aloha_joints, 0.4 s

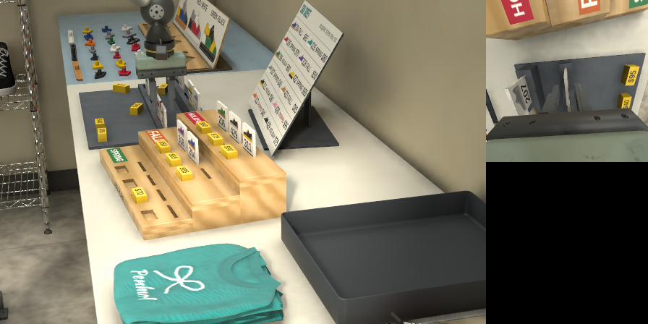R joints -10 51 -14 89 16 43 79, 620 7 76, 0 0 -100, -100 -1 0, 27. Torso joints 577. Base. Camera 402 -1795 612, 20 91 -35, 97 -23 -2
[-0.182, 0.883, -0.247, 1.553, 0.279, 0.742, 1.379, 0.25, 0.577, 0.000, 0.000, 0.000]

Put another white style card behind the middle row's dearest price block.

[-0.177, 0.899, -0.241, 1.553, 0.282, 0.724, 1.377, 0.25, 0.577, 0.000, 0.000, 0.000]
